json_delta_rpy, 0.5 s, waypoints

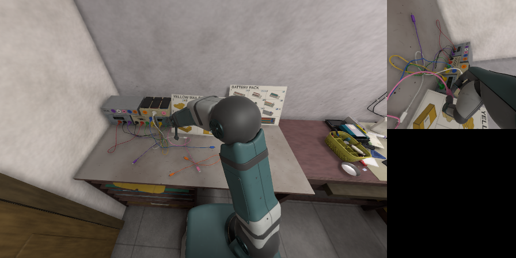R 579 327 174, 51 -20 -84, 34 94 -1, 2, tips 18 34 107, 18 57 108, 7 45 62. Base. Camera 19 176 757, 68 3 -74, 4 -100 0

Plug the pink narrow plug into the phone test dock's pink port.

{"arm": {"position": {"x": 83.9, "y": 83.4, "z": -19.6}, "rotation": {"roll": -8.9, "pitch": -19.4, "yaw": 16.1}, "grip": 0.00, "thumb": {"thumb_x": 1.2, "thumb_y": 16.0, "thumb_z": -9.0}, "index": {"index_x": 2.9, "index_y": -15.0, "index_z": -10.0}, "middle": {"middle_x": 0.0, "middle_y": 0.0, "middle_z": 0.8}}}
